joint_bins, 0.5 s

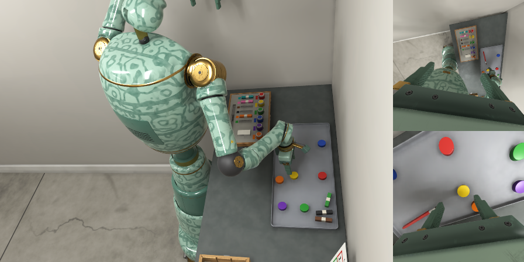R joints -44 27 23 112 56 -86 92, 125 -474 68, 3 -10 -99, -97 -25 -1, 71. L joints 134 2 -95 78 -87 118 -143, 345 -48 637, 0 0 -100, 0 -100 0, 110. Torso joints 522. Base. Camera -741 -917 1390, 48 51 -72, 53 -82 -23

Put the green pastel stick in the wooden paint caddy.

120 149 162 61 155 174 65 164 128 128 128 128 128 128 128 255 128 128 128 128
